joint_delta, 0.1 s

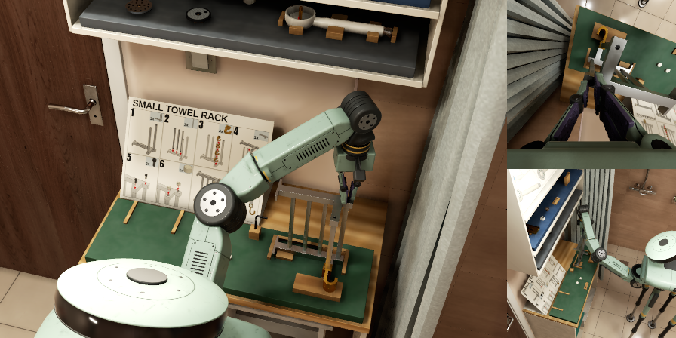R joints -6 118 76 58 72 115 105, 733 -261 281, 0 -1 -100, -26 97 0, 8. Torso joints 608. Base. Camera -354 -265 1375, 71 15 -69, 22 -97 1

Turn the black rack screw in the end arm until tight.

R506498498494504504815492 T499 B500500500
